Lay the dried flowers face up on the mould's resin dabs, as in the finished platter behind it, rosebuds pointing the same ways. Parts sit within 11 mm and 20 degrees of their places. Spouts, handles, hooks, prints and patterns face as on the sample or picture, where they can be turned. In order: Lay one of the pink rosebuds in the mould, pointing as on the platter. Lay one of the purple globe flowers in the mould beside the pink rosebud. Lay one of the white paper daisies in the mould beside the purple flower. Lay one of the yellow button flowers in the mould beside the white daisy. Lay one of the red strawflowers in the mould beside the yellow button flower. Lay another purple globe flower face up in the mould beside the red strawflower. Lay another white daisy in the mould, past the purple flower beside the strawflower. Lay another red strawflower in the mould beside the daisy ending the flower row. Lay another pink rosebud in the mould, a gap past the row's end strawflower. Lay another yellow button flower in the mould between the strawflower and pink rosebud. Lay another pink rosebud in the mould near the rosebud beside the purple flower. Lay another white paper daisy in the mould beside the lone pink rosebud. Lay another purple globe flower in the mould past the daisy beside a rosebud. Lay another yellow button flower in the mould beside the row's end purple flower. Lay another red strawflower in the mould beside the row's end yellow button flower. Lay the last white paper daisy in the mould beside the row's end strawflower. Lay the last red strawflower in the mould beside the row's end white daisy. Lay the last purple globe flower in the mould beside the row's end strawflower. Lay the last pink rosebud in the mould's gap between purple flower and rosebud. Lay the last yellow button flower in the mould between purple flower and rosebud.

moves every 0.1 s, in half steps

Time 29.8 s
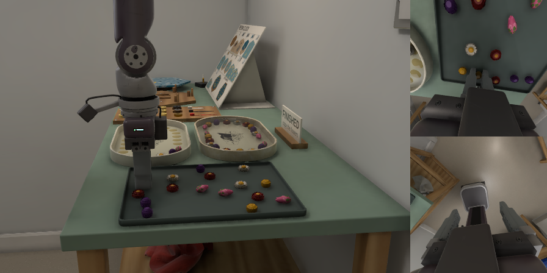C517 R425521314499600500453500412094e390404320 L472576424500600500508500400015e464449422

L496482499
L497466501
L496458511
Re498500499 L496462526500502500500e495464522
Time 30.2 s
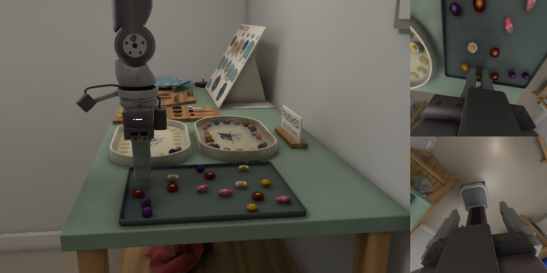C517 R425521314499600500453500412094e390404320 L472571425500600500508500400015e462444423

L495470547500506500500
L495482566500506500500e483486551
Re497502501 L494492582500506500500e470500560
L491496592500506500500
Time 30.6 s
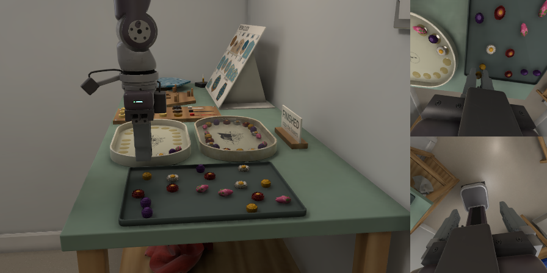C517 R425522314499600500453500412094e390405320 L471567437500600500504500400015e459440433

L492498590500506500500
L492502582500506500500
L495508561502506501500
L495512541502504501500
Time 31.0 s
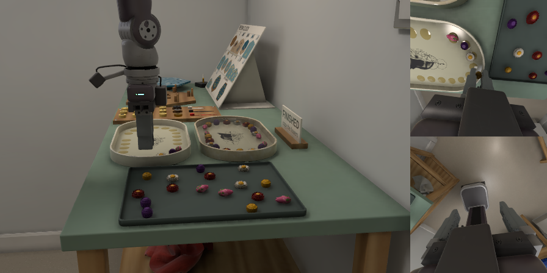C517 R425521314499600500453500412094e390405320 L470567454500600499500499400015e455442444

L497510522
L497506510
hold
hold
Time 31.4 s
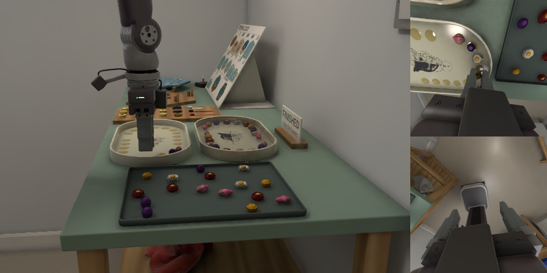C517 R425521314499600500453500412094e390405320 L470569457500600500499500400015e455444447

hold
L499512497
L499524497
L496526499
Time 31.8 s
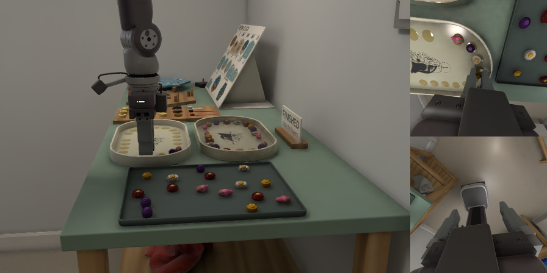C517 R425521314499600500453500412094e390405320 L470572456500600500499500400015e456447447

L498520499
L498510499
L496504499501502498506
L496500499
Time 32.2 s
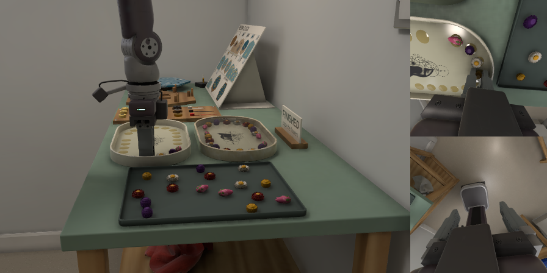C517 R425521314499600500453500412094e390405320 L470575457500600500498500400021e457449448

hold
hold
hold
hold
L498476499
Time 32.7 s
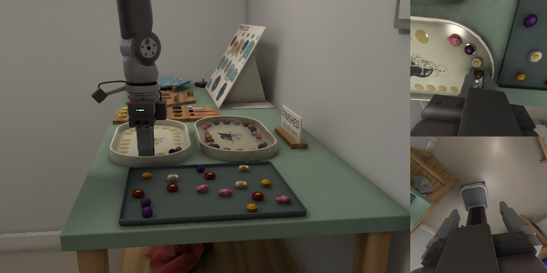C517 R425521314499600500453500412094e390405320 L470575456500600500498500400021e456450448

L499458497
L498456487500498500500
L499466472500496500511
L499478451500496500500
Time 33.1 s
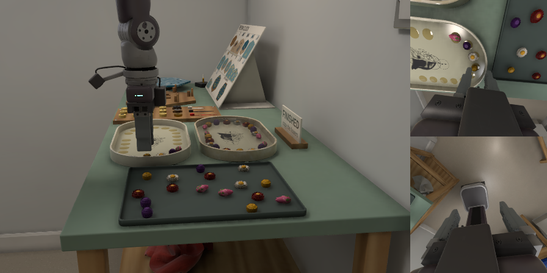C517 R425521314499600500453500412094e390405320 L470567453500600500500500400032e455442445

L501490433500496500500
L503496415500496500500
L501498406500496500500
Re502500501 L501498399498494499500e508498423
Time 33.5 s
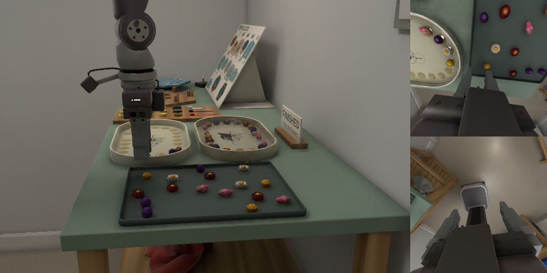C517 R425521314499600500453500412094e390405320 L471566435500600500503500400032e458440433

Re504500501 L501498401498494499500e495502418
Re504500501 L501500408500496500500e496504423
Re502500501 L501504418500496500500e499508432
Re502500501 L502514437500496500500e500518448
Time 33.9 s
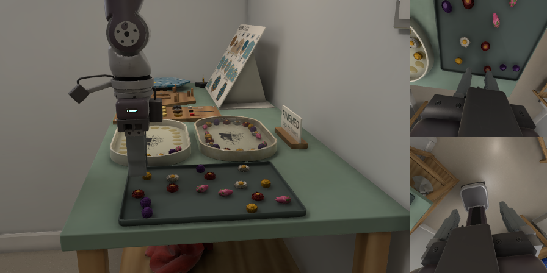C517 R425521314499600500453500412094e390404320 L471567417500600500506500400032e458441417

Re502500501 L500522456500496500500e500526466
Re502500501 L498520474e502520482
L497510489498498499500e504512493
hold
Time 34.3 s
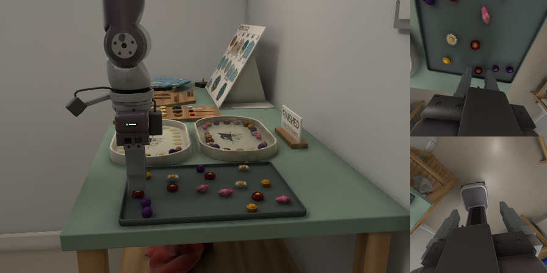C517 R425521314499600500453500412094e390404320 L471571413500600500508500400032e458445412

hold
hold
L498512499
L500524500
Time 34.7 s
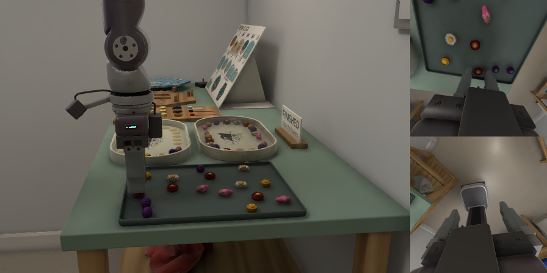C517 R425521314499600500453500412094e390404320 L471573413500600500508500400032e459446412

L500524500
L497516501
hold
hold
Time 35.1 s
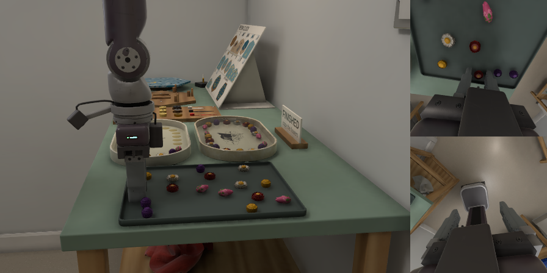C517 R425521314499600500453500412094e390404320 L471576413500600500508500400032e460449413

hold
L498498499500500500485
hold
hold
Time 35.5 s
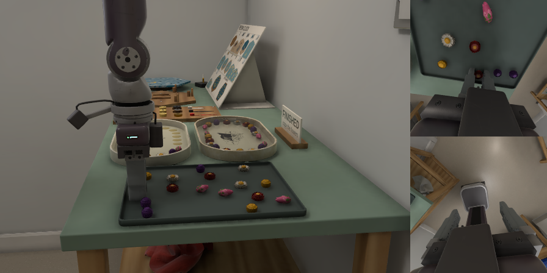C517 R425521314499600500453500412094e390404320 L471576413500600500508500400020e460449413

L498498499
Re502500501 Le480504498
hold
hold
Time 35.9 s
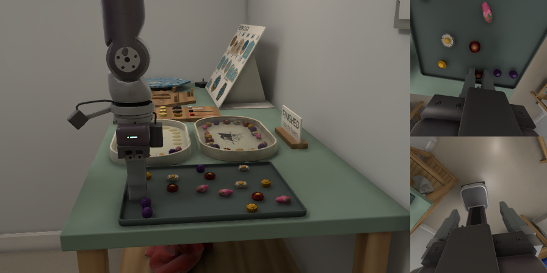C517 R425521314499600500453500412094e390404320 L471576413500600500508500400018e458450412

hold
hold
L498482499
L497466501500502500500
L496458513500506500500
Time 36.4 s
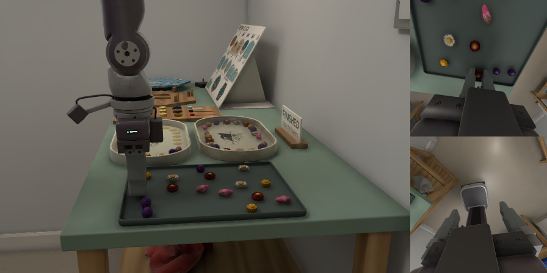C517 R425521314499600500453500412094e390404320 L471573413500600500508500400018e456447412

L493460527500514500500
L490472549500522500500
L487484572500526500500
L482492589502528501500
